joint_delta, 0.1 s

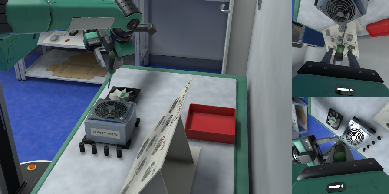R joints 118 39 -117 101 -41 72 7, 523 -122 284, -31 36 -88, 57 -67 -48, 29. L joints 90 24 -93 126 36 -57 69, 507 -103 264, 54 -64 -55, 76 65 0, 50. Torso joints 678. Base. Camera 859 -1146 795, -19 84 -52, 98 22 0

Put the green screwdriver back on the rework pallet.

R498500499502498497499471 L490489489483479510506500 T503 B500500500
